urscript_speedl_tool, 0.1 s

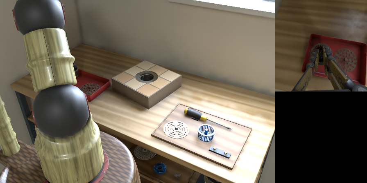R -367 742 1293, 16 87 46, 94 0 -33, 11. Base. Camera 849, -2 57 82, 100 3 0

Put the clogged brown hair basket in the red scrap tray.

speedl(in_tool([0.000, 0.000, 0.000, 0.00, 0.00, 0.00]), a=5)
rq_move(240)
set_base([0.000, 0.000, 0.00])
